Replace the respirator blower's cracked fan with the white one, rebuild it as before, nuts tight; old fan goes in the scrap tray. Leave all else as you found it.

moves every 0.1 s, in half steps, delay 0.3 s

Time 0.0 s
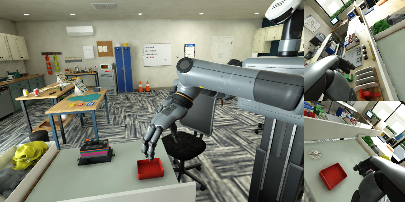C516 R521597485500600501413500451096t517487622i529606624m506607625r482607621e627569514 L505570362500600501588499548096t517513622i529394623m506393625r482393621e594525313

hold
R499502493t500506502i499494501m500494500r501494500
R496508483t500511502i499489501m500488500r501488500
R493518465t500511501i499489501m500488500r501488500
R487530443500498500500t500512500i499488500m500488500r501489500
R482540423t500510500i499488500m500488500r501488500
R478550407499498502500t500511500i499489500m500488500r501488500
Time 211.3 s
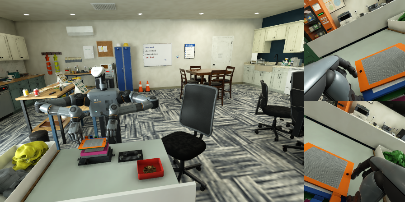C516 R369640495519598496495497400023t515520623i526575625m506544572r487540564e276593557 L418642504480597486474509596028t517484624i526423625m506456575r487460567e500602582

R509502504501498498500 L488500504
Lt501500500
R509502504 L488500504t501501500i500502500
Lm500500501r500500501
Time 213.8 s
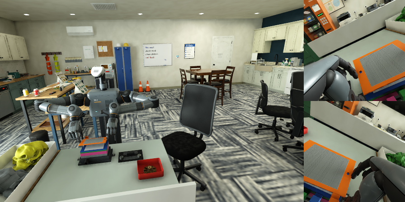C516 R368639498520598498503497400027t517517624i526577625m506544575r487540567e274591560 L417641509480597486475509596026t517484624i526426625m506456575r487460567e501601583

Ri500499501 Li500498500
hold
Li500498500
Li500498500
hold
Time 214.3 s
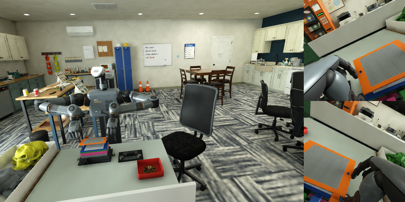C516 R368639498520598498503497400027t517517624i526577625m506544575r487540567e274591560 L417641509480597487475508596026t517484624i526425625m506456575r487460567e501601583

hold
Ri500499499
hold
R507498503503496499500 L490494502501504503500e499490497
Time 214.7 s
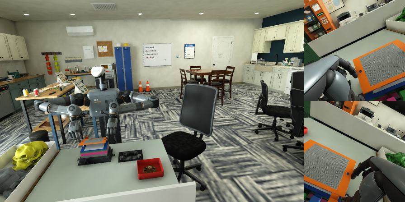C516 R368639498520598498503497400027t517517624i526576626m506544575r487540567e274591560 L417641509480597487475508596027t517484624i526423625m506456575r487460567e501601583

R509498504506496500500 L492494503506504502500
R510498502511496500500 L493494501510504502500
R508500501517498501500i500501500 L494494500514504503500
R508500501516498502500 L494496500516504504500
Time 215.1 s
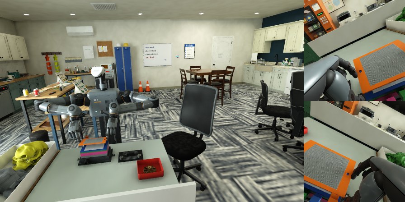C516 R368639498519598500503499400026t517517624i526576625m506544575r487540567e274591560 L417640509480597488475507597027t517484624i526423625m506456575r487460567e501600583

R510500502514498502500 L494498500514504503500
R509500504511496500500 L494498500510502502500
R507502503i500500501 L493500501
R507504503503498499500 L490502502
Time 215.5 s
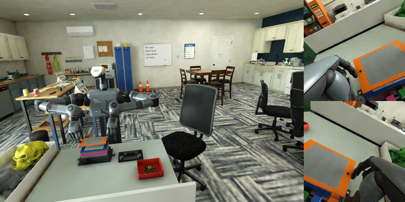C516 R368639499518598510502510401027t517517624i526577625m506544575r487540567e276590557 L418641509479598499476495597027t517484624i526423625m506456575r487460567e500598581

R507504505e503496497 L490504502499504502500
R507504503i500499500 Li500501500
R508504501 L491500501
Ri500498500 L491500501
